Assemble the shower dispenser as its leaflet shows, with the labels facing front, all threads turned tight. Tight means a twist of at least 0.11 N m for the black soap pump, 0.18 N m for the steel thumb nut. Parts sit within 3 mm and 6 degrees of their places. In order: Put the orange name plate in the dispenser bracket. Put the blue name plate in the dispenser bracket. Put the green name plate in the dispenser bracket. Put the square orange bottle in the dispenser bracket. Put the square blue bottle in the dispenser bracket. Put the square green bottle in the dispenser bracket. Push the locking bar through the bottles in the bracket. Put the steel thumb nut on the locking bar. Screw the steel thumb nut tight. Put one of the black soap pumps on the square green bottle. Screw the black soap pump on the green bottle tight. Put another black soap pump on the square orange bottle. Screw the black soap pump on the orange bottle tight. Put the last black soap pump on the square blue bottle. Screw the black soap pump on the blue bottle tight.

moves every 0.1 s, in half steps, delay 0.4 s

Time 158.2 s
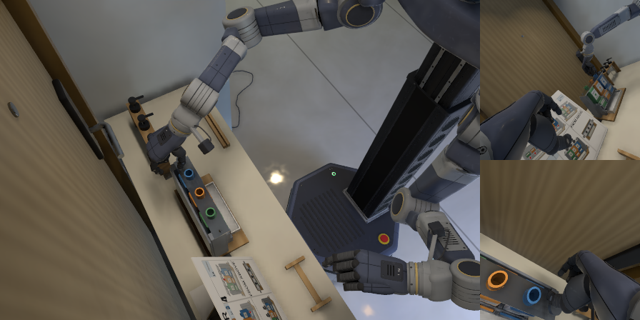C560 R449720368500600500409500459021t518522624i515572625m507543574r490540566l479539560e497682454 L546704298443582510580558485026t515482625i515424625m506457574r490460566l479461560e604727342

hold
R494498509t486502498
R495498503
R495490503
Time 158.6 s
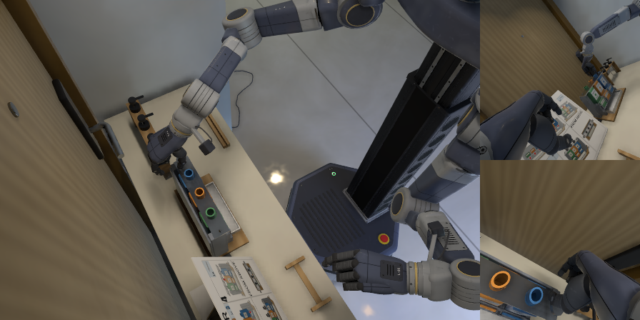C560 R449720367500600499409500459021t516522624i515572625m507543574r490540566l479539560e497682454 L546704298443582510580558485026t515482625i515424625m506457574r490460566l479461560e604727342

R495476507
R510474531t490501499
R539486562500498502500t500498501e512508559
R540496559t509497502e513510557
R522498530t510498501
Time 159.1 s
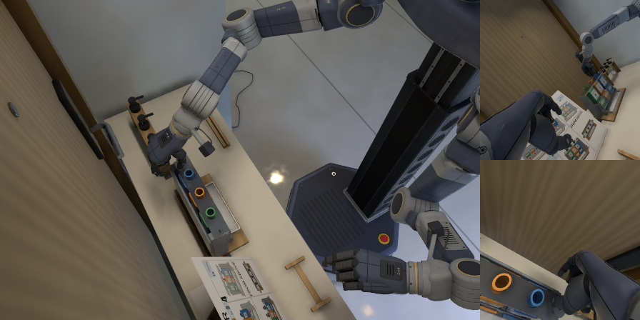C560 R449720366500600499409500459021t513522624i515572625m507543574r490540566l479539560e497682453 L546704299443582510580558485026t515482625i515424625m506457574r490460566l479461560e604727342

Rt507499501
Rt503500500
hold
hold
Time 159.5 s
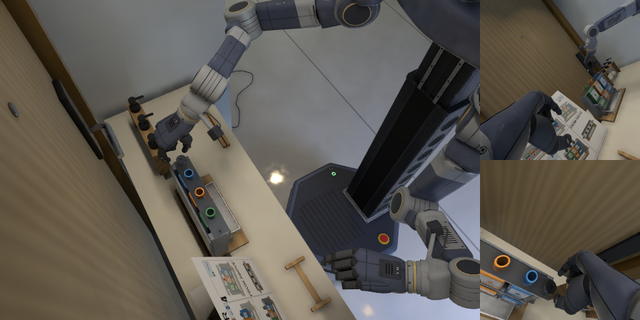C560 R454716376499600500409499459021t508522624i515572625m507543574r490540566l479539560e498682462 L545704299443582510580558484026t515482625i515424625m506457574r490460566l479461560e604727342

hold
R502496502
hold
hold
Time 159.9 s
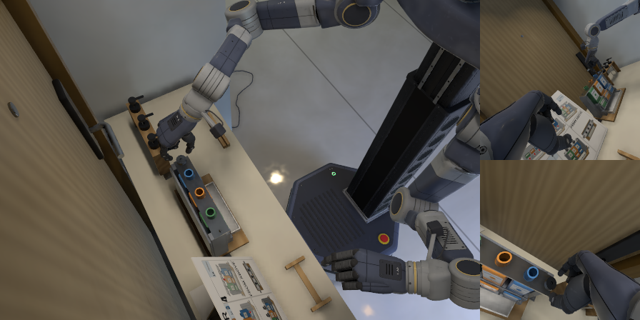C560 R454717376499600500409499459021t514521624i515572625m507543574r490540566l479539560e499683462 L545704299443582510580558485026t515482625i515424625m506457574r490460566l479461560e604727342

hold
Rt500498500i500502500m500500501
Rt500491502i501511502m499501514
Rt500479501i504521501m498512534
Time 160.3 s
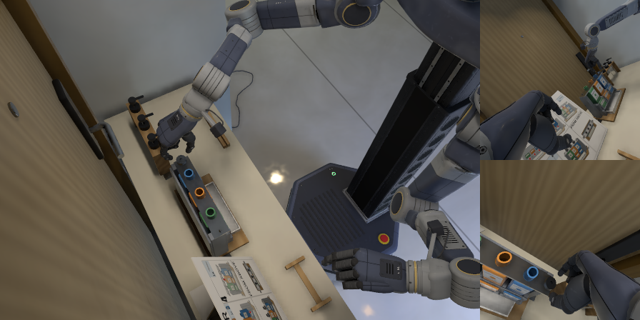C560 R455716377499600500409499459021t514522624i515572625m507543574r490540566l479539560e498682462 L546704299443582510580558485026t515482625i515424625m506457574r490460566l479461560e604727342

Rt501472499i506524499m497540546
Rt501476497i506519498m501561534
Ri505512498m502544514
Ri503506498m502525501
hold
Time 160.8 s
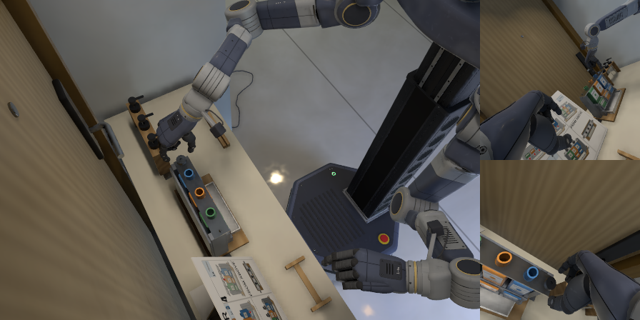C560 R454716376499600500409499459038t514511626i516584627m506545591r490540566l479539560e498682462 L546704299443582510580558485026t515482625i515424625m506457574r490460566l479461560e604727342

Rm500505500
Rt500503501i500501500m500499500
R502500502500494500500t500513501i500493500m500489500
R504502501500486500500t500511501i500491500m500488500
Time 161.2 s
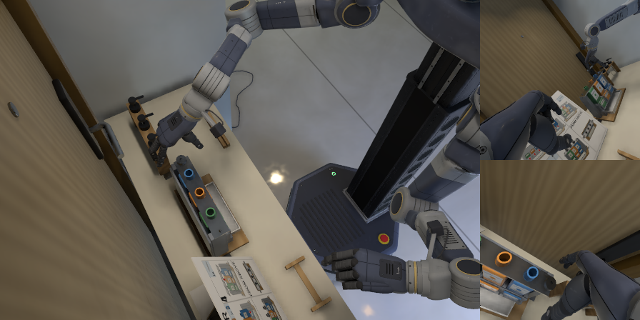C560 R454716376499600500409499459096t515488623i523604625m506602625r490540566l479539560e498682462 L546704299443582510580558485026t515482625i515424625m506457574r490460566l479461560e604727342

R504502499500482500500t500512500i500490499m500488500
R504502499500482500500t500511500i500491499m500488500
R502502500500482500500t500512500i500489500m500488500
R502502500500480500500t500513500i500487500m500488500
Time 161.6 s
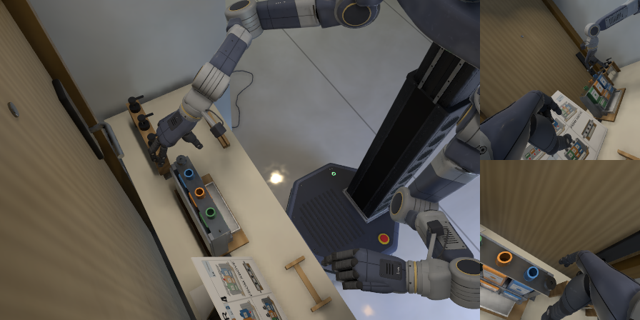C560 R455717376499600500410499457093t515493624i523600626m506602625r490540566l479539560e499683463 L546704299443582510580558485026t515482625i515424625m506457574r490460566l479461560e604727342

R502502500500480500500t500511500i500488500m500488500
R504502501500482500500t500510500i500490500m500489500
R504502499500482500500t500503500i500495500m500495500
R504502499500480500500t500502500i500497500m500497500
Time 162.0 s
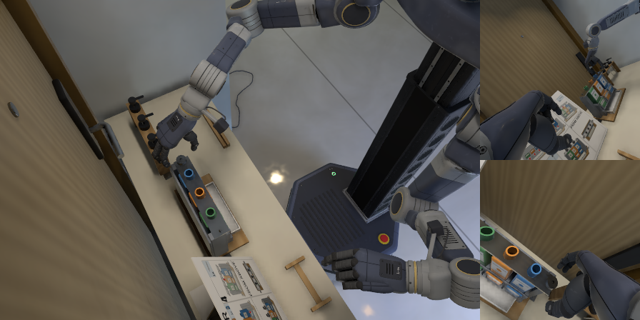C560 R455717376499600501416500445062t515508625i523586625m506585625r490540566l479539560e499683465 L546704299443582510580558485026t515482625i515424625m506457574r490460566l479461560e604727342

R502502500500480500500e501496506
R502504500500480500500t500507499i500496499m500496499r500500499l500500499
R502502500498482500500t500503500i500499500m500499500r500500501l501500500
R504502499498482500500t500508498i500496499m500496499r500500499l500500499
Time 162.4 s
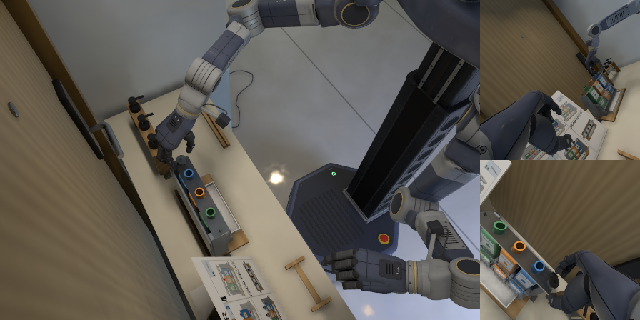C560 R455718376499600501425500434037t515520625i523572625m506572625r490540566l479539560e500684466 L546704299443582510580558485026t515482625i515424625m506457574r490460566l479461560e604727342

R504502499500480500500t500499500i500501500m500501500r500500501l500500501
R504502499500480500500
R504502499500482500500i500503501
R504504499500482500500i500501501
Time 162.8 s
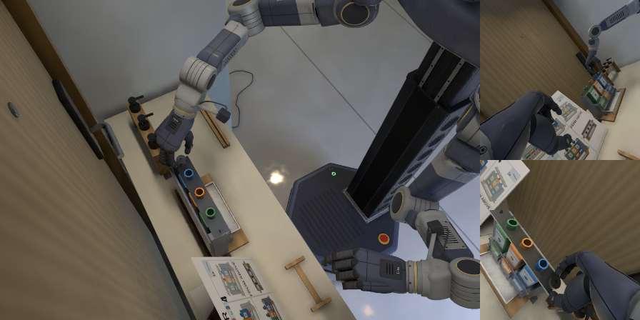C560 R455719376499600500436500423030t515524624i523569625m506569625r490540566l479539559e500683467 L545704299443582510580558485026t515482625i515424625m506457574r490460566l479461560e604727342

R502502500500486500500
hold
R502498502500498500500
Ri500498499
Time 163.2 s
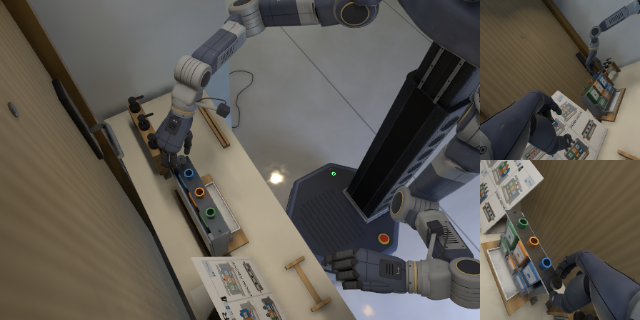C560 R456720375499600500448500415031t515524624i523570625m506570625r490540566l478539560e501684467 L545704299443582510580558485026t515482625i515424625m506457574r490460566l479461560e604727342

Rt500504500i500494499m500496500
Ri500495500
Rt500504500m500496500
Rt500503500i500501500m500501500
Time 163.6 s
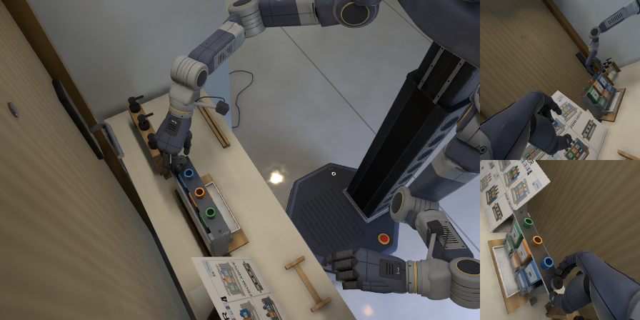C560 R456720375499600500454500411032t515523624i523571626m506570625r490540566l478539560e501684467 L545704299443582510580558485026t515482625i515424625m506457574r490460566l479461560e604727342

Rt500503500i500502500
Rt499503500
Rt499504500
hold
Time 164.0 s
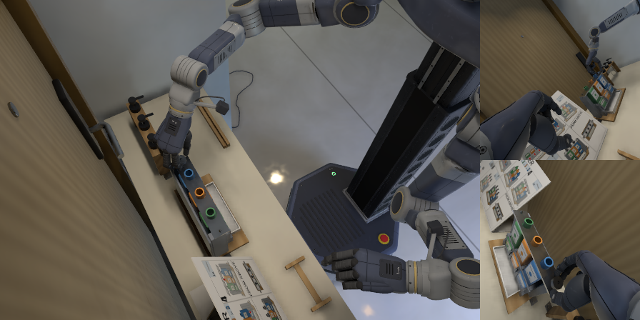C560 R456720375499600500454500411025t515527624i523566626m506567625r490540566l478539560e501684467 L545704299443582510580558485026t515482625i515424625m506457574r490460566l479461560e604727342

Rt500499500i500499500
Rt501508498i500495499m500496499r500500498l501500498
Rt502517494i499490497m500492497r500500497l501500497
Rt502519493i499490497m500491497r500500497
R502498500500510500500r500500497l501500497e496494501
R502498500500526500500t502519493m500491497r500500497
R502498500500536500500i498491497r500500497l501500497
R502498500500540500500r500500497
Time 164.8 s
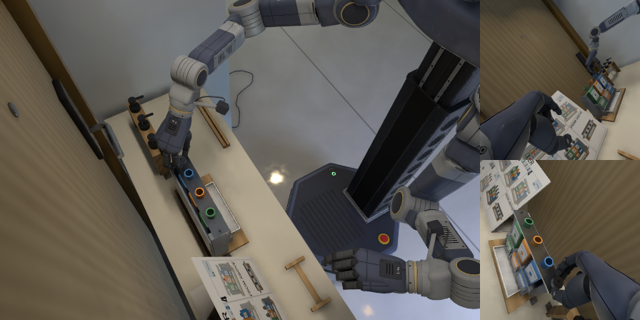C560 R456720375499600501454500411019t515532624i524566625m506567625r490540565l479539558e501684467 L545704299443582510580558485026t515482625i515424625m506457574r490460566l479461560e604727342

R500498500500540502500t504520493i498490498m499490497l500500498
R500498502500540502500t505521492r500501497l500501498
R500498502500540500500
R500498502500540500500e494496479
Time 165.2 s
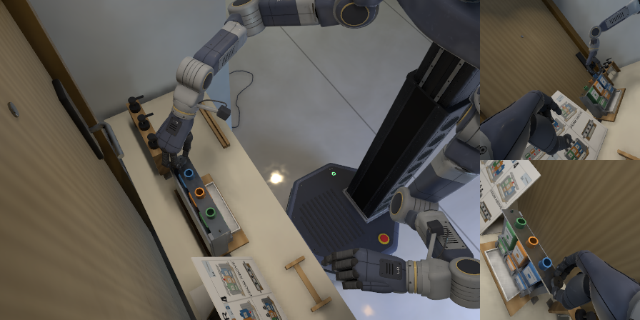C560 R456720375500600501443500418018t514533623i524565625m506567624r490540561l479539556e500684467 L546704299443582510580558485026t515482625i515424625m506457574r490460566l479461560e604727342

R500498502500540500500t506521492i498490496r500501499l500501499
R498498502500540500500
R499498504500540500500
R499498504502540500500t508521492i498491497r499501499l500501499
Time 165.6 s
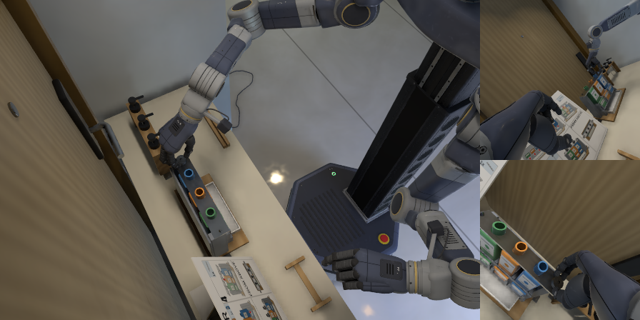C560 R456720375499600500419500441017t513533623i524564625m506566625r490541558l479540552e500685465 L546704299443582510580558485026t515482625i515424625m506457574r490460566l479461560e604727342

R499498504502542500500
R499498504500542502500e491492465
R499498506500542502500t510521492r500501499
R499498506502540500500
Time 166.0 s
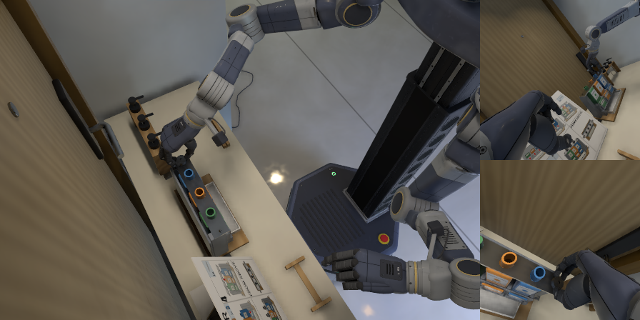C560 R456720375500600500406499467017t511533623i525564625m506566625r490541557l479541552e499685460 L546704299443582510580558485026t515482625i515424625m506457574r490460566l479461560e604727342

R500498502500530500500t511522492i497489497
R500498500500514500500
hold
Rt512522491i497488496m500494497
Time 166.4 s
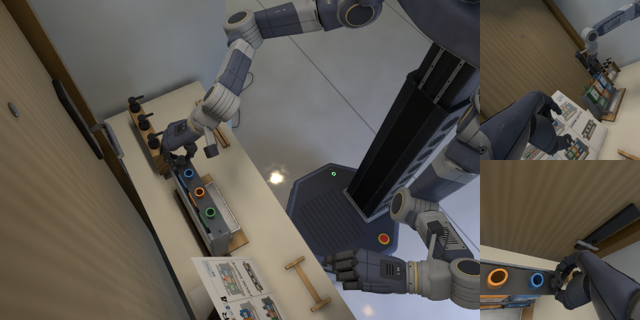C560 R456720375499600500400499497016t511533623i525565625m506565624r490542556l478542551e498684453 L546704299443582510580558485026t515482625i515424625m506457574r490460566l479461560e604727342

Rt510519493m500496498
Rt510517495i498491498m500495497
Rt510505500i497503502m500488491r500500501
Rt505486503i496521503m500480474r500499503l500499501
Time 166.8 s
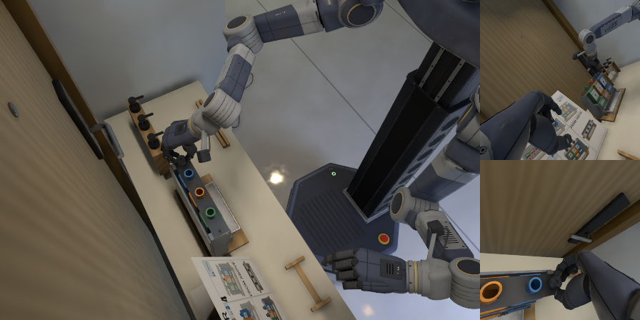C560 R456720375499600500400499510016t511533623i525565625m505563624r490543556l478542551e497684449 L546704299443582510580558485026t515482625i515424625m506457574r490460566l479461560e604727342

Rt504466502i494533500m500482465r500499503l501497503
Rt499463499i494530497m501488461r500499506l501497505
Rt500472497i495518496m501498480r500499504l500499505
Rt500484496i497509497m501499491l500500503
Rm500501495r500500502l500500502
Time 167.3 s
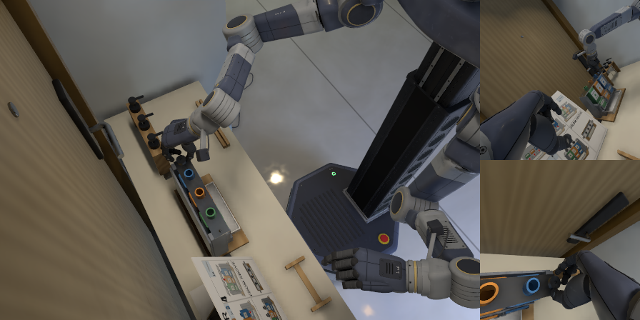C560 R455720376499600500401499510023t515525626i521579628m505548606r490542558l478541551e497684449 L545704299443582510580558485026t515482625i515424625m506457574r490460566l479461560e604727342

Rr500500502l501500502
Rt500499500i500500501m500501498r500500502
R502500502m500500501
Ri503500500m500501513r500499501
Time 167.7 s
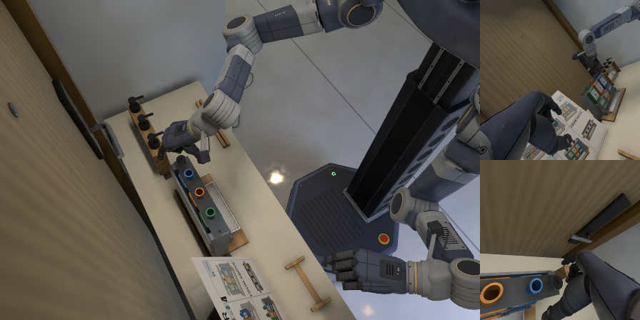C560 R456720375499600500400499510069t515490623i516604624m506542577r490541562l478539557e497684448 L546704299443582510580558485026t515482625i515424625m506457574r490460566l479461560e604727342

Ri506501500m499514535r500499501
Ri507503499m499545546l500500501
Rm501553534r500500501
Rm501541514
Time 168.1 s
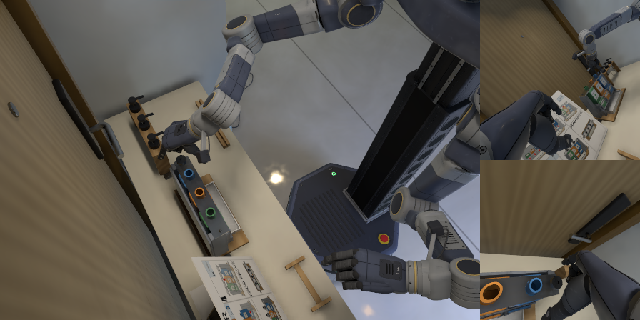C560 R456720375499600500400499510071t515487623i516604624m506544575r490541564l479539558e497684449 L546704299443582510580558485026t515482625i515424625m506457574r490460566l479461560e604727342

Ri501504499m501523502
Rm500511500
Rt500501500i501501499m500501499
R502498502500492500500t500509501i501491500m500490499
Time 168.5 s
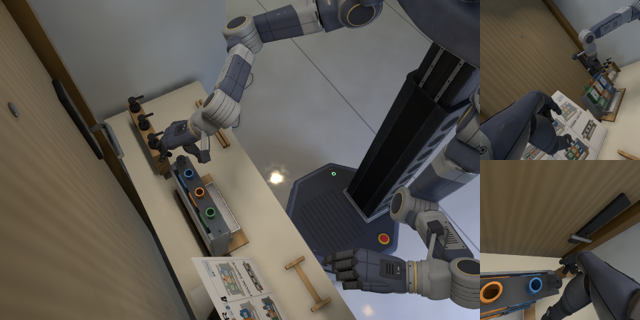C560 R456720375499600500400499510093t515488623i523602625m506590625r490540566l479539559e497684449 L546704299443582510580558485026t515482625i515424625m506457574r490460566l479461560e604727342

R502498502500478500500t500515501i500489500m500489499
R500498502500468500500t500515501i500491499m500488500
R500498502500464500500t500513500i500490499m500487500
R502500502500464500500t500513500i500487500m500488500e502496532
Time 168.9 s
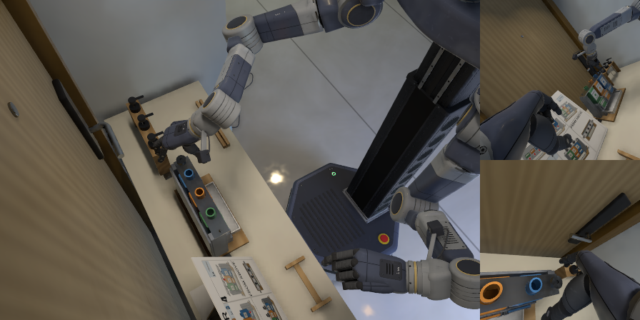C560 R456720375499600500400499509096t515489623i523602625m506603625r490540566l479539559e497684449 L546704299443582510580558485026t515482625i515424625m506457574r490460566l479461560e604727342

R502500502500466500500t500513500i500487500m500488500
R500498502500466500500t500512500i500487500m500488500
R500498502498466500500t500505500i500497500m500493500
R500498502498466500500t500504500i500497500m500498500r500500499
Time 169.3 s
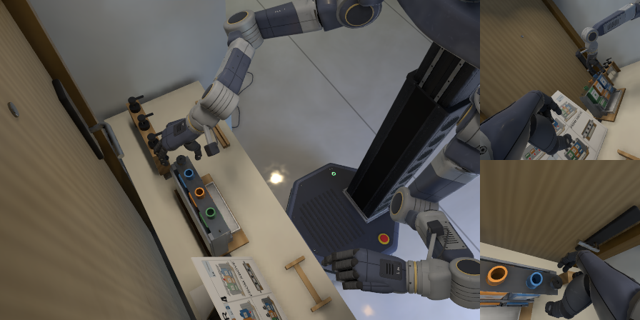C560 R456720375499600501401499485064t515507624i524587625m506586625r490540566l479539559e498685454 L546704299443582510580558485026t515482625i515424625m506457574r490460566l479461560e604727342

R502498502500466498500t500501500i500497500m500497500r500500501
R502498502500466498500t500503500i500496500r500500501e502494520
R500498502500466500500t500506499i500498500r500501500
R500498500500466500500t501516497i499494499m500494498r500500497l500501498
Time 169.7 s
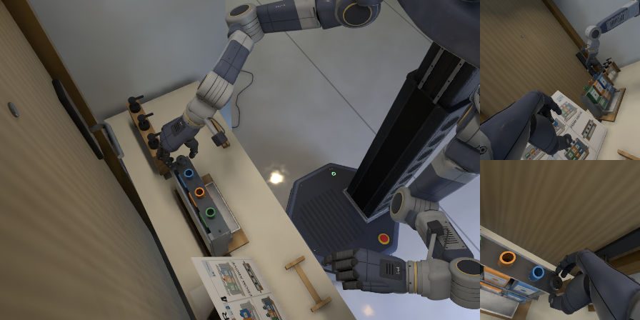C560 R456720375499600500408499460040t515519624i524575625m506573625r490540566l479539559e499685460 L546704299443582510580558485026t515482625i515424625m506457574r490460566l479461560e604727342

R502498500498466500500t500504499i500498500m500498500r500500499l501500500
R502498502498466500500t500495501i500500501m500501501r500500501l500500501
R500498502500466500500t499492502
R500498502500464500500t500495501i500501500e497490505
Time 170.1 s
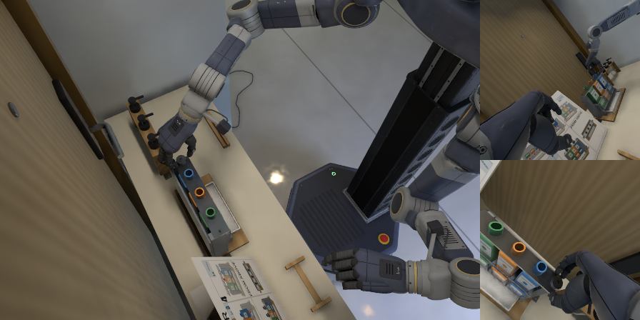C560 R456720375500600501422500438032t515524624i524572625m506571625r490541566l479539559e500684465 L546704299443582510580558485026t515482625i515424625m506457574r490460566l479461560e604727342

R502500500500464500500t500499500
R502498500500474500500
hold
hold
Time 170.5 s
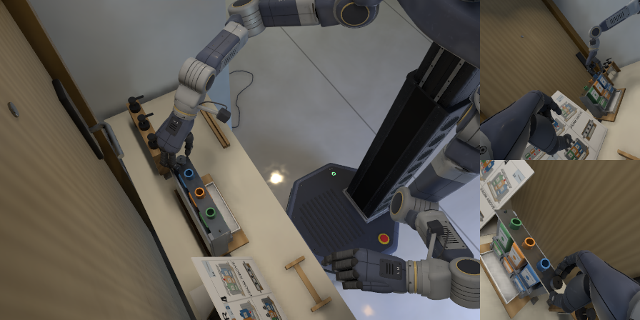C560 R456720375500600500440500420033t515523625i523571626m506570625r490540566l479539560e500684467 L546704299443582510580558485026t515482625i515424625m506457574r490460566l479461560e604727342

Rt500501500m500499500
R502500502t500505500i500496500m500495500
hold
Rt500505500i500495500m500495500
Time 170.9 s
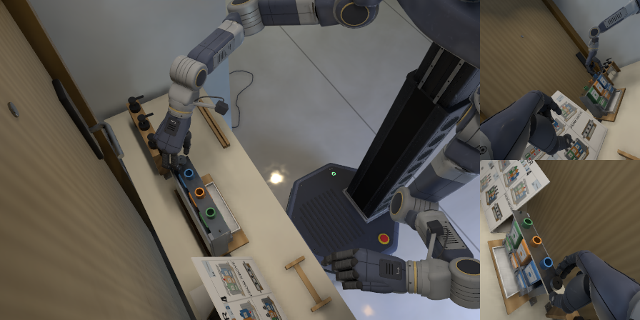C560 R455720375500600500453500412033t515523624i523571625m506570625r490541566l478539560e500683467 L546704299443582510580558485026t515482625i515424625m506457574r490460566l479461560e604727342

Rt500504500i500495500m500495500
Rt500504500i500498500m500497500
Rt500499500m500499500
Rt501509498i499495499m500495498r500500499l500500499
Rt502518494i499491497m500491496r500500497l501500497
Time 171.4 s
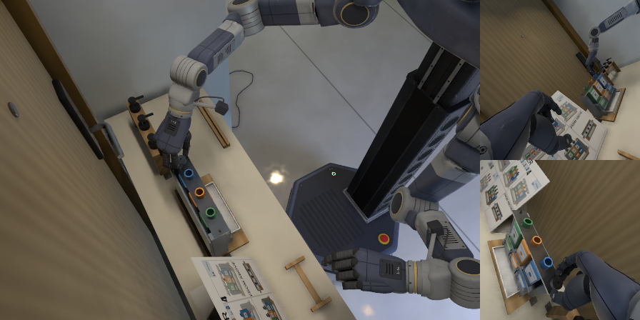C560 R455720375500600500453500412023t515528624i523566625m506565626r490541566l478539560e500683468 L545704299443582510580558485026t515482625i515424625m506457574r490460566l479461560e604727342

Rt502524491i499488496m500488494
Rt502522492r500500497l501501497
R504498501500510500500t502522492i498487496m499488495r500500497l501500497
R504498501500526500500r500500497l500500498
R502498502500536500500r500500497l500500498
R502498502500538500500
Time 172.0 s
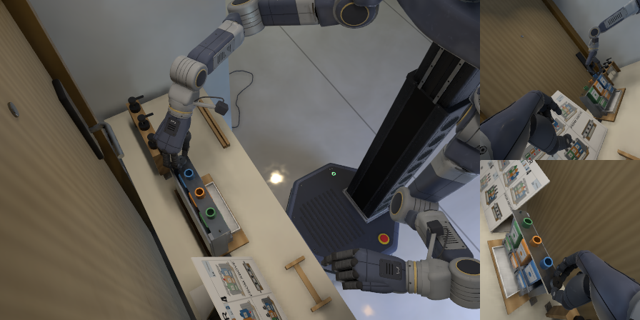C560 R455720375500600500453500412018t515531624i524565625m506563625r490540564l479539557e500683468 L545704299443582510580558485026t515482625i515424625m506457574r490460566l479461560e604727342

R502498502500540500500t506522492r500501497l500501498e496496491
R502498502500540500500
R500498502500540502500
R500498502500540502500t511522492m500486494r499501498l500501498
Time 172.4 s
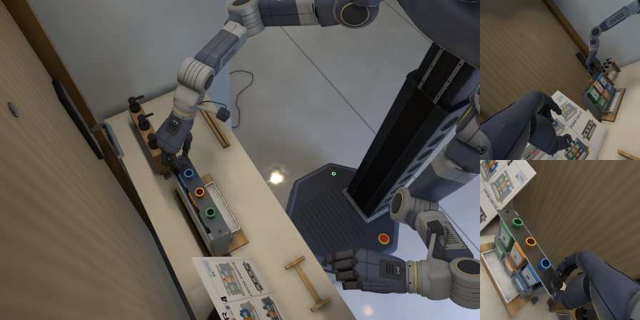C560 R456720375500600500437500423017t512532624i524564625m505563625r490540560l479540554e500683467 L546704299443582510580558485026t515482625i515424625m506457574r490460566l479461560e604727342

R500498502500540500500
R502498502500542500500
R504498499500542500500t513522492i497488496m500489495r500501499e490494469
R504498499500540500500
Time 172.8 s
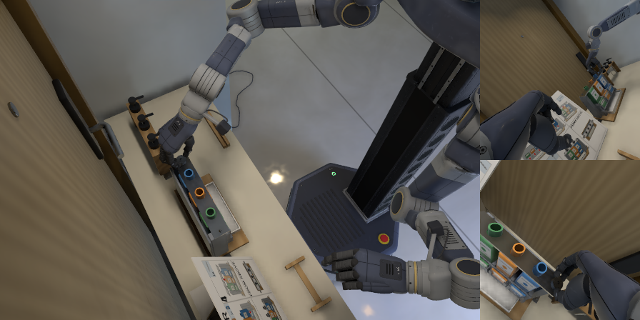C560 R456720375500600500419500441017t509532623i524563625m505564625r491541558l479541553e500683465 L546704299443582510580558485026t515482625i515424625m506457574r490460566l479461560e604727342

R502498502502540500500t515522492
R502498502502540500500
R501498504500540500500
R501498504500542500500
